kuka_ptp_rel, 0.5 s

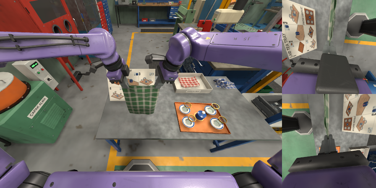R joints 149 33 51 108 117 76 -68, 458 -81 1214, 12 24 -96, 98 13 15, 3. L joints 151 30 50 107 -19 -75 -25, 458 76 1215, 12 -21 -97, -98 13 -15, 3. Torso joints 830. Base. Head 0 50. Camera 127 0 1542, 64 0 -77, 0 -100 0

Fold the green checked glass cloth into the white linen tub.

R: GRIP(0.5)
L: GRIP(0.1)
